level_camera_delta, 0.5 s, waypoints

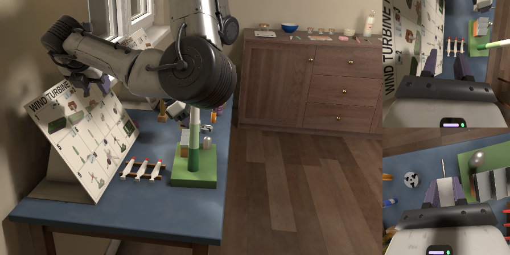R 21 500 1083, 63 77 -6, -11 0 -99, 28. L -228 288 841, 15 77 62, 97 0 -22, 38. Base. Camera 581, 1 43 90, 100 -3 0

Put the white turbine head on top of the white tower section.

R428406458500498499490 L500500500
